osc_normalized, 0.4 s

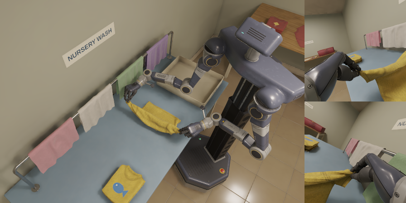R 567 -406 971, 55 27 -79, 79 13 60, 0, tips 14 37 126, 24 50 125, 5 51 127, -10 43 56, -22 42 51. L 353 -16 972, 58 -34 -74, -81 -26 -52, 0, tips 14 -40 125, 26 -49 125, 6 -50 126, -10 -43 56, -22 -42 51. Base. Camera 869 534 2218, -29 -54 -79, -90 44 3

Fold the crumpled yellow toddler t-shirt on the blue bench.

[0.255, 0.138, -0.218, -0.002, -0.012, -0.038, 1.00, 0.000, 0.000, 0.000, 0.000, 0.000, 0.000, 0.000, 0.000, 0.000, 0.000, 0.000, 0.000, 0.000, 0.000, 0.000, 0.255, 0.139, -0.214, 0.002, -0.036, 0.008, 1.00, -0.003, 0.009, -0.001, -0.001, -0.002, -0.001, 0.000, 0.000, 0.000, 0.000, 0.000, 0.000, 0.000, 0.000, 0.000, 0.000, 0.000, 0.000]
